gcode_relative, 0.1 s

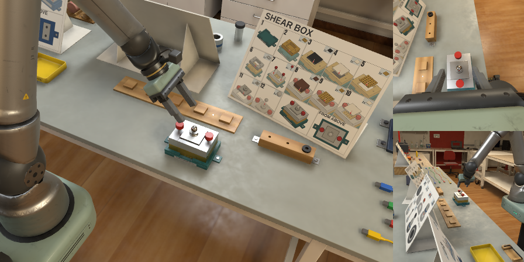R 422 -180 149, 1 -64 -77, -100 -2 0, 60. Base. Camera -204 -481 802, 63 27 -73, 43 -90 5

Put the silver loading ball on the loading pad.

G91 G1 X-0.3 Y11.3 Z15.2
